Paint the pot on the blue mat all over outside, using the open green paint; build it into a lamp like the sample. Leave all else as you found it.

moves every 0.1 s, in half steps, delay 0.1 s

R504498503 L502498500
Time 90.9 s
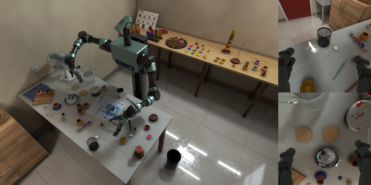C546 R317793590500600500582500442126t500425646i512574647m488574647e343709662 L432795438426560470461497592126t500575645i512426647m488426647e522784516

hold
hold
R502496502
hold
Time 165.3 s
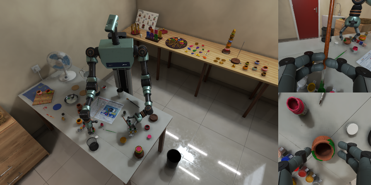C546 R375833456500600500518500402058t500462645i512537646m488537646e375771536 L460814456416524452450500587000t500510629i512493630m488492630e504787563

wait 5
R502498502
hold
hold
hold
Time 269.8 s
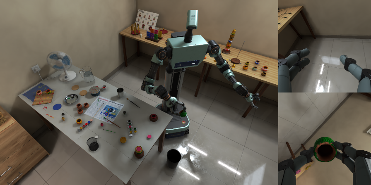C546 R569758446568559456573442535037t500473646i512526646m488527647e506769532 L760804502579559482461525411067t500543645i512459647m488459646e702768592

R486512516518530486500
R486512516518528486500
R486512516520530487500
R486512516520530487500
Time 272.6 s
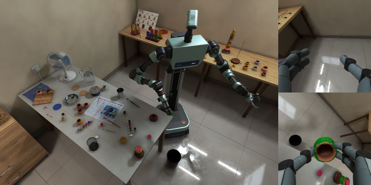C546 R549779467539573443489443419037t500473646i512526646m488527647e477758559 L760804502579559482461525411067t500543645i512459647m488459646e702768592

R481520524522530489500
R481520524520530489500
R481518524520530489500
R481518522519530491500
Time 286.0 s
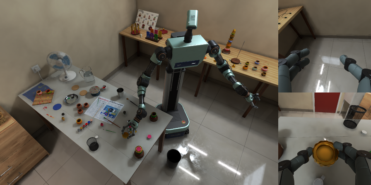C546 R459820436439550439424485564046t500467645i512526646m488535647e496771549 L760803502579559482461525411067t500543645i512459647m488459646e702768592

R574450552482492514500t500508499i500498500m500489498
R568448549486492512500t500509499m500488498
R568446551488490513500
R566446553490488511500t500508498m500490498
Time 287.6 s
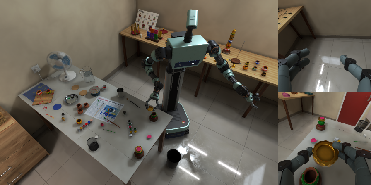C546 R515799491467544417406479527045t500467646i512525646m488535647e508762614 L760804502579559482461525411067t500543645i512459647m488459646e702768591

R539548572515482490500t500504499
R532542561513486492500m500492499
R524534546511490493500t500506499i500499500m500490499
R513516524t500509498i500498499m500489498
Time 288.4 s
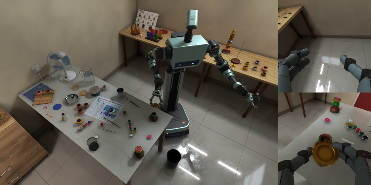C546 R526812509483557420402485510045t500467645i512525645m488534647e516752628 L760804502579559482461525411067t500543645i512459647m488459646e702768591

Rt500508499
Rt500507499i500501501
hold
R498498500t500506499m500490499
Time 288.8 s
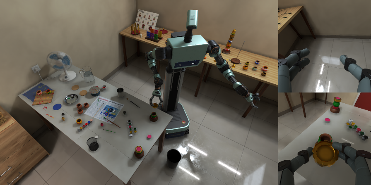C546 R526812509483557420402485510045t500468645i512525645m488535647e516752628 L760804502579559482461525411067t500543645i512459647m488459646e702768591

R497500496i500501500m500491499
R496500487t500505499
R494502471i500501500
R490504452
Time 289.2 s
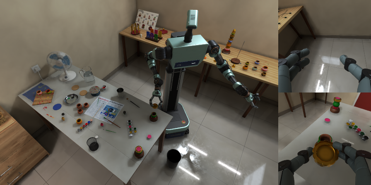C546 R525812508483557420402485510046t500467645i512526646m488535647e515753627 L760803502579559482461525411067t500543645i512459647m488459646e702768592

R486506440500500502500m500490498
R484508435t500506499m500489498
R489514448
R494520469t500507499i500499500
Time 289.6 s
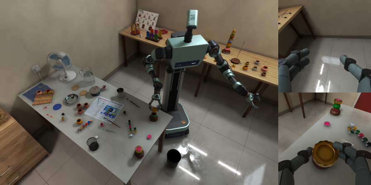C546 R523813498483557420402484510046t500467645i512526646m488535647e508761616 L760803502579559482461525411067t500543645i512459647m488459646e702768592

R497522490
R500518500
R499512504
R500506502t500506499i500501500m500491499
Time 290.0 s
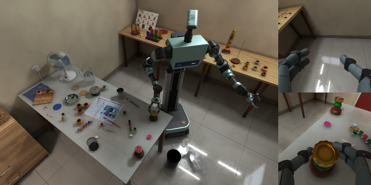C546 R522818491483557420402484510046t500467646i512525646m488535647e509764612 L760804502579559482461525411067t500543645i512459647m488459646e702768592

R498504502
Rt500505499
hold
Rt500506499m500490498
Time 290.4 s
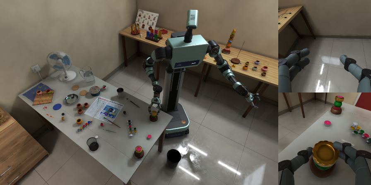C546 R522819491483557420402484510046t500467646i512526646m488535647e509765612 L760804502579559482461525411067t500543645i512459647m488459646e702768592

hold
Rt500503499m500495499
Rt500500499m500500501
Rt500498500i500502500m500502500
Rt500497500i500503500m500503500
Rt500496500i500505500m500504499
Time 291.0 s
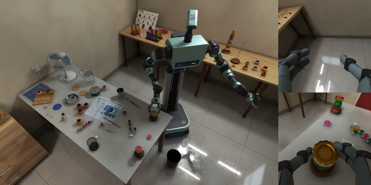C546 R522819492483557420402484510049t500466645i512527646m488536647e509765612 L760804502579559482461525411067t500543645i512459647m488459646e702768591

Rt500492500i500512500m500507500
Rt500491501i500515501m500508500
Rt500493500m500505500
Rt500496500
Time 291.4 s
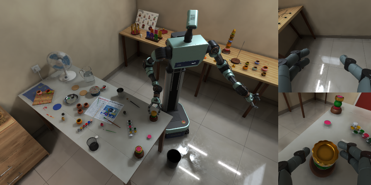C546 R522819492483557420402484510066t500458646i512539647m488543647e509765612 L760804502579559482461525411067t500543645i512459647m488459646e702768591

Ri500503500
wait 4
R500494500
R500486502
R498474502
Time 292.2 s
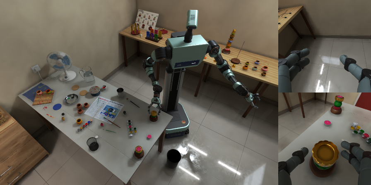C546 R522819492483557420402484510072t500455645i512544647m488544647e509765612 L760804502579559482461525411067t500543645i512459647m488459646e702768591

R498460502
R500454500
R500458500
R498472502
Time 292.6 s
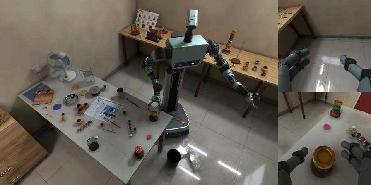C546 R522812492483557420402484510072t500455645i512544647m488544647e505763612 L760803502579559482461525411067t500543645i512459647m488459646e702768591

R498486502
hold
hold
hold
hold
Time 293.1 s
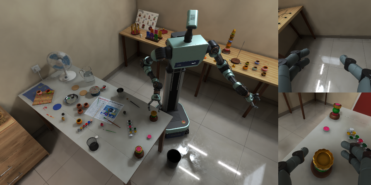C546 R522808492483557420402484510072t500455645i512544647m488544647e503762611 L760804502579559482461525411067t500543645i512459647m488459646e702768591

hold
R498500500
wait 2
R500500502
hold
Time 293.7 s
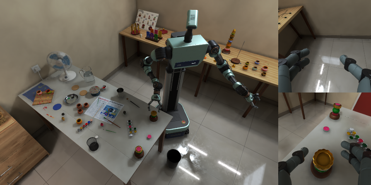C546 R522808491483557420402484510072t500455645i512544647m488544647e503762611 L760804502579559482461525411067t500543645i512459647m488459646e702768591

Rt500498500i500502500m500501500
Rt500491502i500509501m500508501
Rt500481503i500517502m500516502
Rt500477501i500526500m500526500
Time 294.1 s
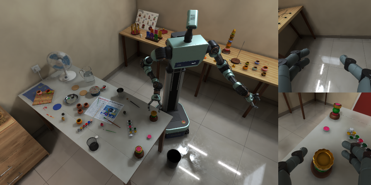C546 R522808492483557420402484510080t500450647i512548648m488548647e503762611 L760804502579559482461525411067t500543645i512459647m488459646e702768591

Rt500480499i500519500m500519500
Rt500488498i500515498m500515498
Rt500491498
Rt500496499
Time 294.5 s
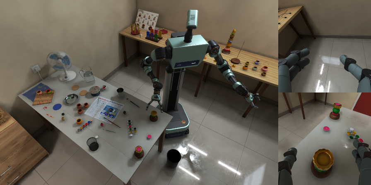C546 R522808492483557420402484510126t500428647i512572647m488572647e503762611 L760804502579559482461525411067t500543645i512459647m488459646e702768591

hold
R497500496502500500500t500509500i500492500m500492500
R496504487506502499500t500513500i500488500m500488500
R494508473515502496500
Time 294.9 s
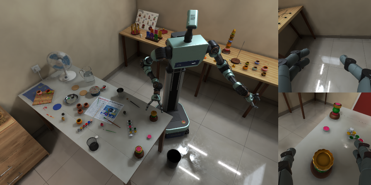C546 R522809491483558420402484510123t500429646i512570647m488569647e503762611 L760804502579559482461525411067t500543645i512459647m488459646e702768591

R490514456523504493500t500509499i500490499m500490499
R486520442529506492500t500507499i500490499m500490499
R482524435532506490500t500506500i500489500m500489500
R483524433534506488500t500506500i500489500m500488500
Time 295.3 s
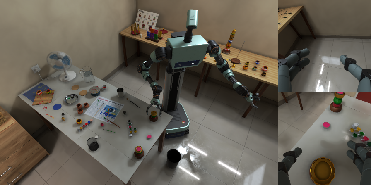C546 R520812483483570430401487510100t500440646i512558647m488557647e497767596 L760803502579559482461525411067t500543645i512459647m488459646e702768592

R483522433534508488500t500507500i500488498m500488497
R484520435534508490500t500507500i500488495m500488494
R484522435534506490500t500508500i500488489m500487488
R484522435532506488500t500508499i500487486m500488487
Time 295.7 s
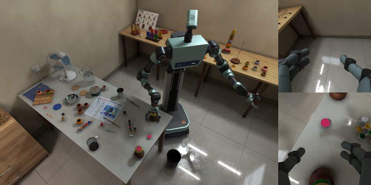C546 R516818468486586451401492513078t500448646i512543645m488543644e495773571 L760803502579559482461525411067t500543645i512459647m488459646e702768592

R483522433532506488500t500509495m500496493
R483522433534506490500t500509492i500497494m500497495
R483522433534508490500t500510488i500499497m500499497
R483522433532508490500t500511490i500501500m500501500
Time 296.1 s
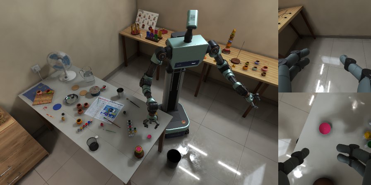C546 R512824452493597477401497517055t500460640i512531631m488532633e502774548 L760803502579559482461525411067t500543645i512459647m488459646e702768592

R486522442527506492500t500506499i500498499m500499499
R488518454523504493500t500499500i500499500
R490512466517504496500t500500496
R492504481510502497500t500501495m500501500
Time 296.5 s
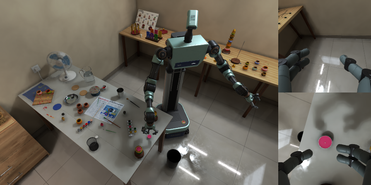C546 R509829441500600497402500521047t500466635i512530631m488531631e511767524 L760804502579559482461525411067t500543645i512459647m488459646e702768592

R497502494t500503498i500497499m500497499
Rt500501499i500501500m500499499
Rt500502500i500498500m500496499
Rt500500498i500502500m500501500
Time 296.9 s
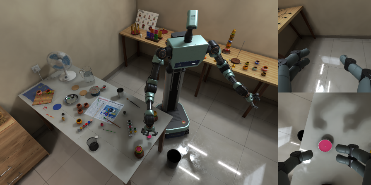C546 R509829439500600500402500521044t500468631i512529630m488530631e514764518 L760804502579559482461525411067t500543645i512459647m488459646e702768592

R499504504t500500499i500501500
R499520508
R499534510m500501500
R499542508
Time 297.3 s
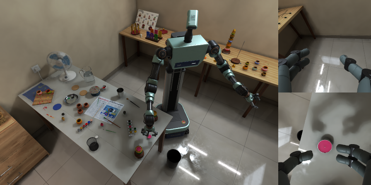C546 R509833440500600500402500521045t500468630i512530630m488530630e514764519 L760804502579559482461525411067t500543645i512459647m488459646e702768592

R499538504
R500526502
R500514502
R500504502
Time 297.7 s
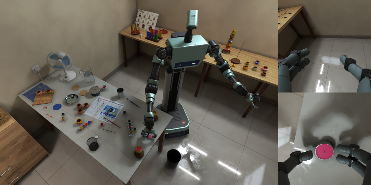C546 R509839440500600500402500521045t500468630i512530630m488531630e516764518 L760804502579559482461525411067t500543645i512459647m488459646e702768592

hold
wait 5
Rt500506500i500495500m500495500
hold
hold
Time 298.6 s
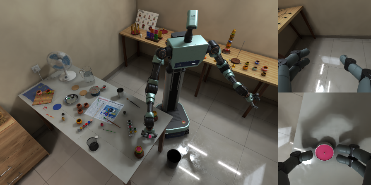C546 R509840440500600500402500521043t500469630i512530630m488530630e516764518 L760804502579559482461525411067t500543645i512459647m488459646e702768592

Rt500503500i500495500m500495500
Rt500502500i500495500m500495500
Rt500502500m500495500
Rt500503500i500495500m500495500
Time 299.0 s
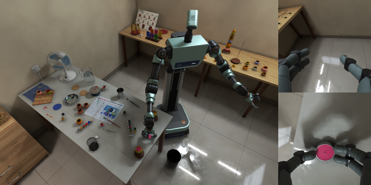C546 R509840440500600500402500521032t500475630i512524630m488524630e516764518 L760804502579559482461525411067t500543645i512459647m488459646e702768592

Rt500499499i500499500m500499500
Rt500501498i500498499m500498499
Rt500502498
Rt500504499i500497499m500497499
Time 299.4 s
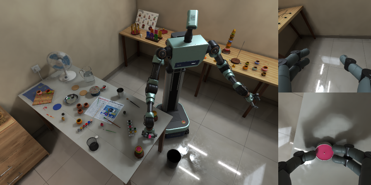C546 R509840440500600500402500521030t500475629i512522631m488522631e516764518 L760804502579559482461525411067t500543645i512459647m488459646e702768592

hold
Ri500496499m500496499
Rt500505498i500495498
Rm500495498
Rt500506498i500494498m500494498
R500496502
R500490502
R500478502
R500458502
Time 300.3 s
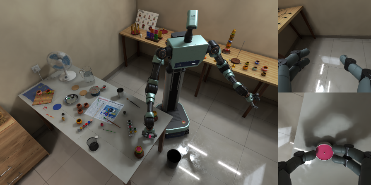C546 R509839440500600500402500521029t500475630i512522631m488521631e516764518 L760804502579559482461525411067t500543645i512459647m488459646e702768592

R499444510t500508497
R500442530500496500500
R503446553500490500500
R507452572500486500500
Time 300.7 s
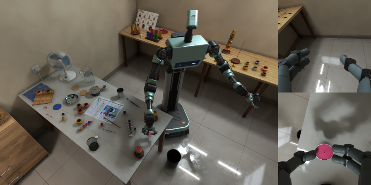C546 R509829443500600500402500520029t500475630i512522631m488521631e512766523 L760804502579559482461525411067t500543645i512459647m488459646e702768592

R509452582500482500500
R509450586500480500500
R507448584500478500500
R505448583500474500500
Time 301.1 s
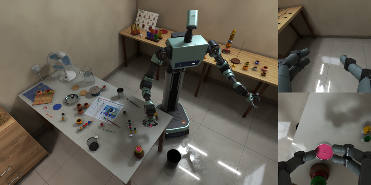C546 R511819459499600499400499508029t500475630i512522631m488521631e501770538 L760803502579559482461525411067t500543645i512459647m488459646e702768592

R505450585500470500500
R504460587500470500500
R508474592500468500500
R516494593502466498500
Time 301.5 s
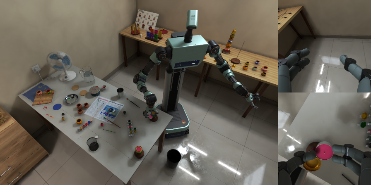C546 R512810475499600498401499490029t500475630i512522631m488521631e486764552 L760804502579559482461525411067t500543645i512459647m488459646e702768592

R520508589502468498500
R520516579504472499500
R516514561504480499500
R510506532502490498500
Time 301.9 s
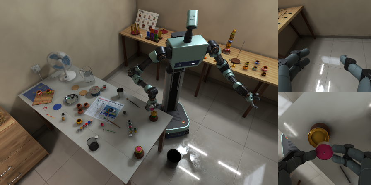C546 R516810496499600499407499464029t500475630i512522631m488521631e474755564 L760803502579559482461525411067t500543645i512459647m488459646e702768592

hold
hold
R498500500
hold
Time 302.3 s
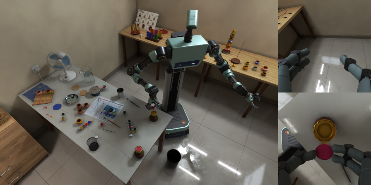C546 R518811500500600500408500460029t500475630i512522631m488521631e473753566 L760804502579559482461525411067t500543645i512459647m488459646e702768592

hold
R498500502
hold
hold
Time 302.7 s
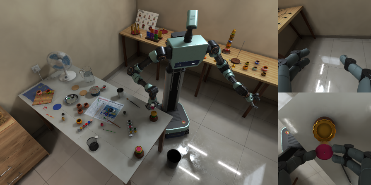C546 R518811500500600500408500460029t500475630i512522631m488521631e473753566 L760803502579559482461525411067t500543645i512459647m488459646e702768592

hold
R503500490
R509504479
R515510466500500498500
R517516460
